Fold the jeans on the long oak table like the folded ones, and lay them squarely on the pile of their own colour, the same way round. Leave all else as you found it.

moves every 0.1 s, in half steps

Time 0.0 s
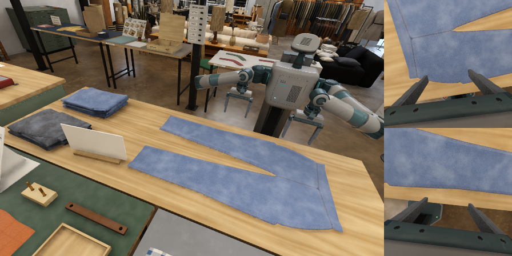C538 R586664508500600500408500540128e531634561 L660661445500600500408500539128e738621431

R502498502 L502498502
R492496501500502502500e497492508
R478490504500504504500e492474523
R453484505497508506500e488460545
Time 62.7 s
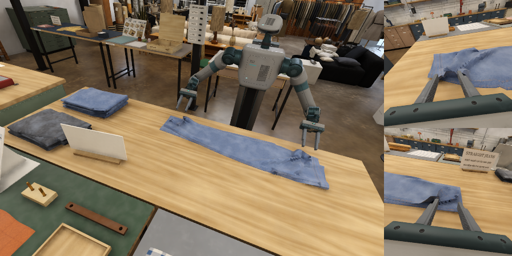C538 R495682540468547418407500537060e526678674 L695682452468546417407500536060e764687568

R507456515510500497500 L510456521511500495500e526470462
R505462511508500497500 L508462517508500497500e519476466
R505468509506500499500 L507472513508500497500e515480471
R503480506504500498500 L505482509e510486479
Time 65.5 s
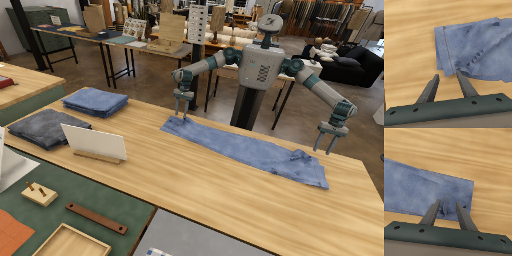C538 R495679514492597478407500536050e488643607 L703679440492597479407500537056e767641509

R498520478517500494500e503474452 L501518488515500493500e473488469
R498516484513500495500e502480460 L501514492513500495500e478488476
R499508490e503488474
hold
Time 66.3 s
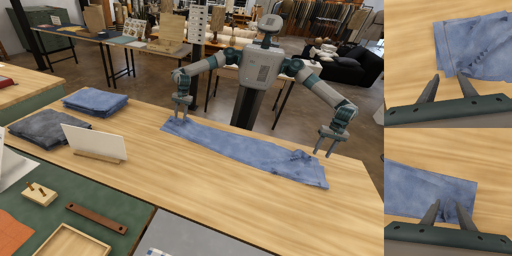C538 R495682510495599487407500536050e488639600 L703682438495599487407500537056e764639505

R500512504e498494498 L498512502e495496493
R500522504504500498500e498490498 L496522502504500498500e493494491
R499528506504500498500e498490498 L498528502504500498500e495494491
R499536508506500497500 L496534502506500497500
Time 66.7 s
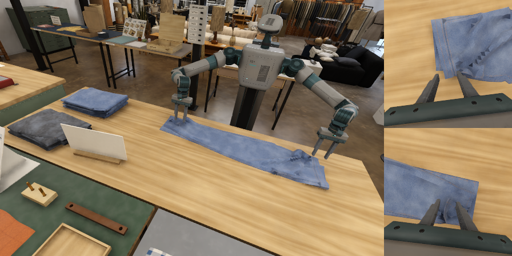C538 R494685510496599489407500536050e488638600 L703685438496599489407500537056e764638505

R501540508506500497500 L494538501506500497500
R501540506506500497500 L494540499508500497500
R501538506506500497500 L494536499
R501530506506500499500 L496530502506500499500
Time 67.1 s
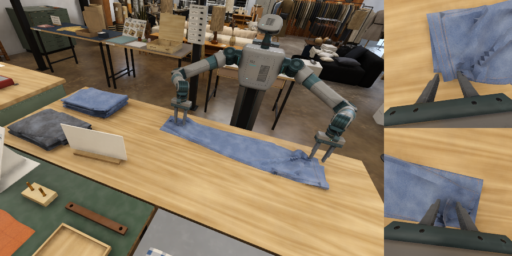C538 R494692511498600493407500536050e488640600 L702692437497600493407500537056e761640503

R502522504 L496522502
R502514504
L500506502
hold
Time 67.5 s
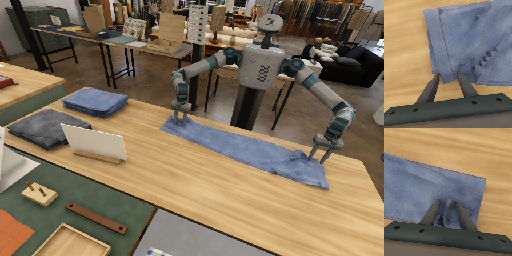C538 R495695512498600495407500536050e489641599 L701695437498600495407500537056e760641503

hold
hold
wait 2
R500498500500500498460 L502498502500500498460
R500498500500500498460 L502498502500500498460
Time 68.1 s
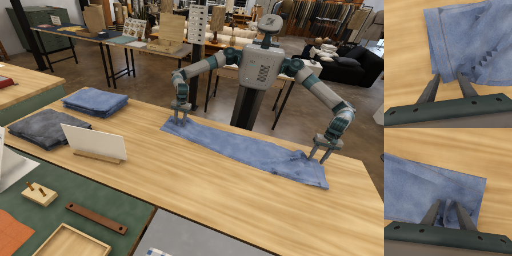C538 R495696512498600495407500536033e489641599 L701695438498600495407500537039e760641503

R500498502500500500460 L500498502500500500460
R500498502500500500491 L500498502500500500490
R502498502500500500495 L500498502500500500492
L500498502500500500492
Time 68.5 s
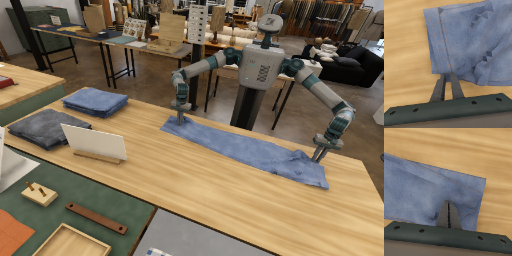C538 R494695512498600495407500536003e489641599 L701695438498600495407500537016e760641503

L500498502500500500492
hold
L502498502500500500495
hold
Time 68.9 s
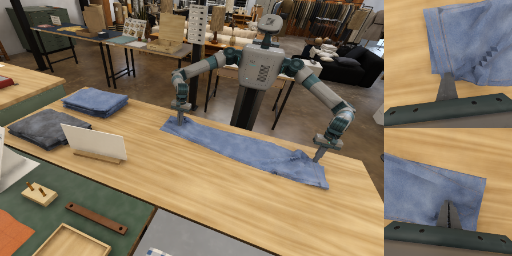C538 R495695512498600495407500536003e489641599 L701695438498600495407500537000e759641503

hold
hold
L500498500
hold
hold
L500498502
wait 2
R498494504500506500500 L500502502
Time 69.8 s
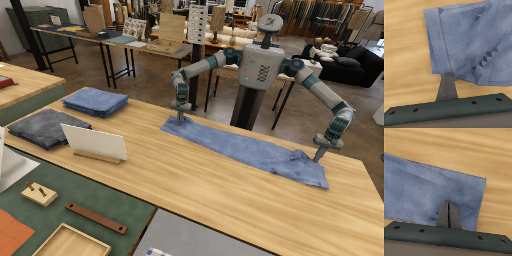C538 R495695512498600495407500536003e489641599 L701695438498600495407500537000e759641503

R493486507500512500500 L500506502498498500500
R489476513500522500500 L500508502
R484468517500528500500 L502508502
R480460518498534498500
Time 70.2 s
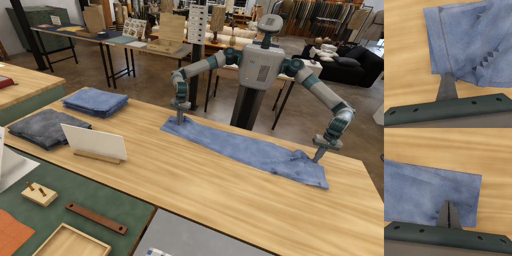C538 R493693513498600495411500545003e488639600 L701696438498600495407500536000e760642503

R478454520498538498500
R476452518500542498500 L502500498
R476450516500544498500 L502500496
R475450512500544498500e492474499 L505500492
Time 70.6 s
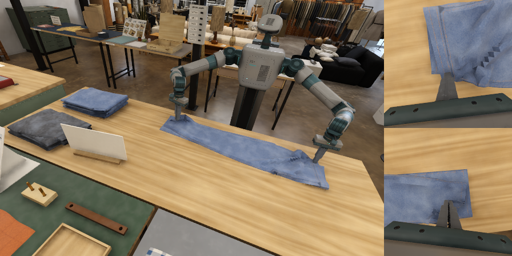C538 R489685516498600495424502564003e487636602 L701697437498600495407500536000e760642503

R475450508500546498500e490466499 L507500491
R476448504498546498500e491464493 L509498487
R476448498498546498500e493464489 L512498485
R475448491498548498500e493460485 L512500483
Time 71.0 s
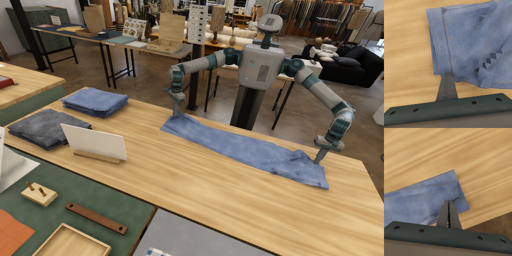C538 R485677516498600495443503582003e485631602 L702697435498600495407500536000e759641503

R475448488498548498500e494454481 L512500485
R475450484498550498500e496454478 L512500485
R476452480498550498500e501464470 L514498485
R476456474498550498500e504466464 L514498483
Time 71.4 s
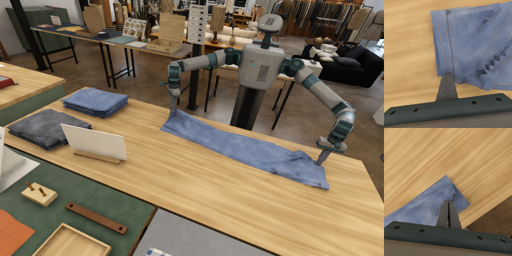C538 R481669514498600495468504595003e484624599 L704697432498600495407500536000e758641502

R477460470498550498500e504462460 L512500483
R477464464498548498500e508468457 L512500483
R478466462498548498500e513476451 L512500485
R480472458498548500500e515480447 L512500485
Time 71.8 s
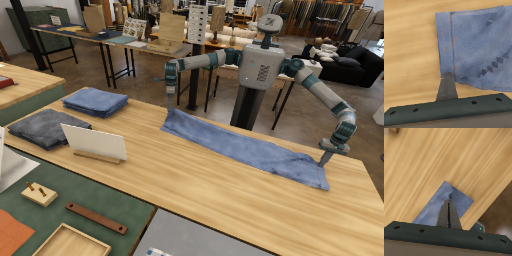C538 R477663508499600495496505600003e485618593 L706697430498600495407500536000e758640501

R480476456498548500500e518482443 L511500487
R482478456498544500500e520486444 L509500489
R484480460498540498500 L509498493
R487486467498534500500 L504500496
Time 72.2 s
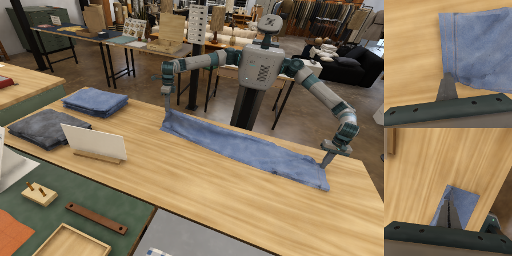C538 R474660500498600495522505597003e488616585 L707697427498600495407500536000e757640501

R490490475498526500500
R495492485
R497494494500508500500
hold
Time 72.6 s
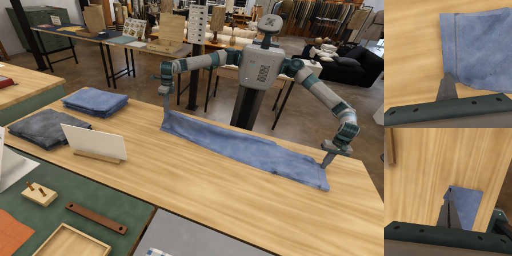C538 R472659497498600495533505594003e489615581 L708697427498600495407500536000e757640501

hold
hold
hold
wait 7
R499506506492500503500
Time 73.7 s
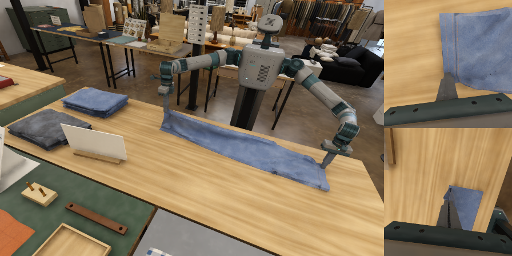C538 R472659497498600495533505594003e489615580 L708697427498600495407500536000e757640501

R499514512485500507500
R498524520477500510500
R498528524469500511500
R501534530465500511500
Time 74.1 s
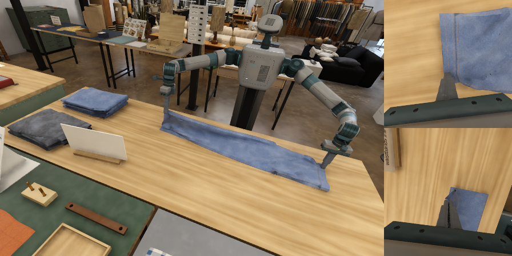C538 R472663499492598482533520592003e486619591 L708697427498600495407500536000e757640501

R504536537465500511500
R508536545467498511500
R509534549471498509500
R513530552475498508500
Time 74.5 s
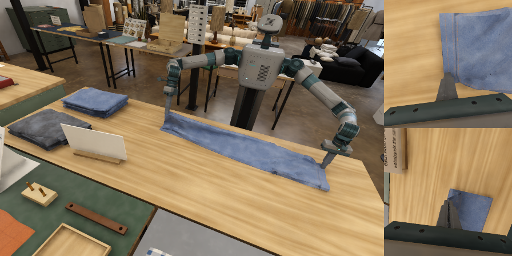C538 R472669506485593465530538587003e481623611 L708697427498600495407500536000e757640500

R513526554479500506500
R515526556481500506500
R515526556482500504500
R517526554481500506500
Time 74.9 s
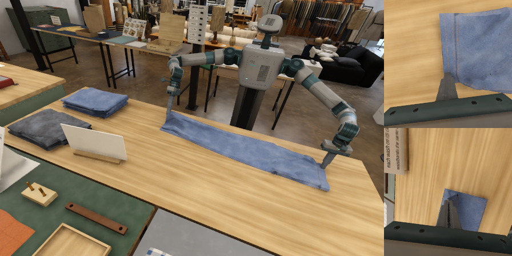C538 R475674515482587455529548583003e480623628 L708697427498600495407500536000e757640500

R515528554481500506500
R515530552479498506500
R513534550479498506500
R513536548477498508500
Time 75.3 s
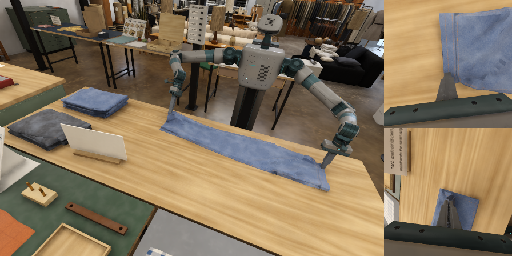C538 R477679523478581445526559577003e481619642 L708697427498600495407500536000e757640500

R514540544477500508500
R514542542477500508500
R512544537477500508500
R511544533477498508500
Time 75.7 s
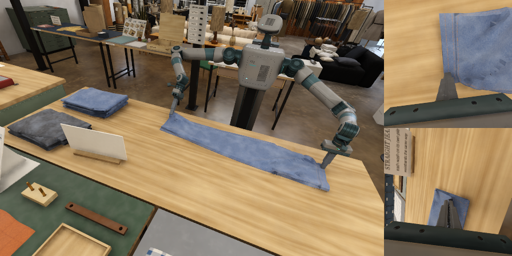C538 R478687529474572436523569568003e482614652 L708697427498600495407500536000e757640500

R511540527479498508500
R510534523483498506500
R508526517
R505516511494500501500
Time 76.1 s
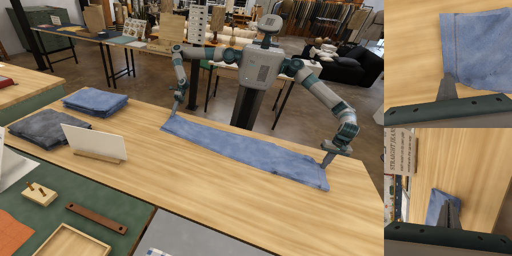C538 R479693533472565429520576562003e483612656 L708697427498600495407500536000e757640500

hold
hold
hold
hold
R503494510500500500519 L502494500
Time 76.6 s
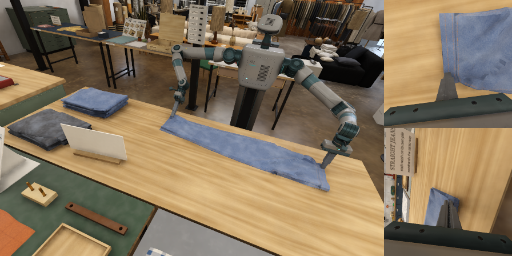C538 R480693533472564429520576561003e483613656 L708697427498600495407500536000e757640500

R508488519502500500500 L502488500502502500500
R513480531506500499500 L502478500
R516472540508498499500 L502472502
R518464542512496499500 L502468502
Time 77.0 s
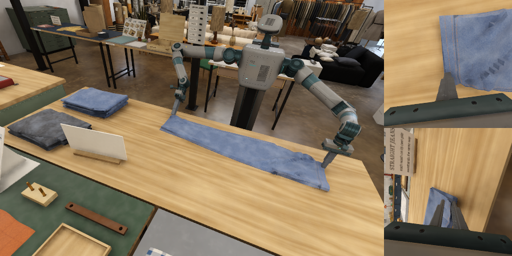C538 R481691537473566430521575563022e484608658 L708694427498600496407500537000e756639500

R516458540516494502500e504446517 L502468502502500498500e497480490
R513460533516492502500 L500470502e497474488
R510468525514492503500 L500476500e499476490
R507478515 Le499484494
